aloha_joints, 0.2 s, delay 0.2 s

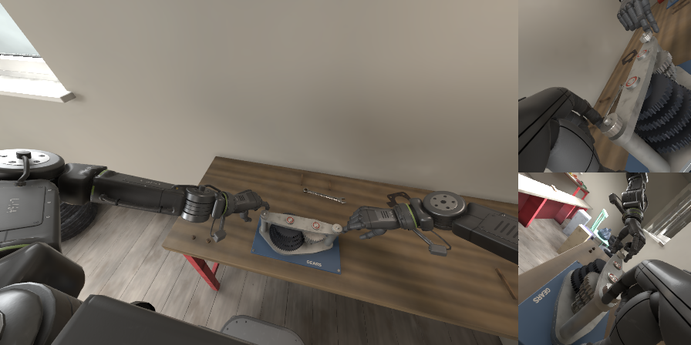R joints 82 67 -106 104 144 -50 -91, 415 -188 937, -3 32 -95, -9 94 32, 32, tips 13 8 105, 13 68 105, 6 37 63, -8 34 55, -18 33 50. L joints 85 62 -117 133 12 -26 66, 414 90 937, 21 -25 -95, -60 73 -32, 33, tips 13 -8 104, 13 -71 105, 6 -37 63, -8 -34 55, -18 -33 50. Torso joints 754. Base. Camera 132 18 1425, 67 16 -72, 23 -97 0
[1.483, 1.076, -2.037, 2.318, 0.210, -0.458, 1.145, 0.41, 0.013, -0.008, 0.104, 0.013, -0.071, 0.105, 0.006, -0.037, 0.063, -0.008, -0.034, 0.055, -0.018, -0.033, 0.050, 1.435, 1.171, -1.853, 1.819, 2.510, -0.879, -1.590, 0.39, 0.013, 0.008, 0.105, 0.013, 0.068, 0.105, 0.006, 0.037, 0.063, -0.008, 0.034, 0.055, -0.018, 0.033, 0.050, 0.754, 0.000, 0.000, 0.000]

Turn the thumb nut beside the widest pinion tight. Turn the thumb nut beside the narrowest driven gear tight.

[1.483, 1.078, -2.038, 2.319, 0.211, -0.457, 1.144, 0.41, 0.013, -0.007, 0.105, 0.013, -0.070, 0.105, 0.006, -0.037, 0.063, -0.008, -0.033, 0.055, -0.018, -0.033, 0.050, 1.432, 1.145, -1.854, 1.876, 2.475, -0.811, -1.529, 0.42, 0.013, 0.008, 0.104, 0.013, 0.073, 0.105, 0.006, 0.037, 0.063, -0.008, 0.034, 0.055, -0.018, 0.033, 0.050, 0.754, 0.000, 0.000, 0.000]
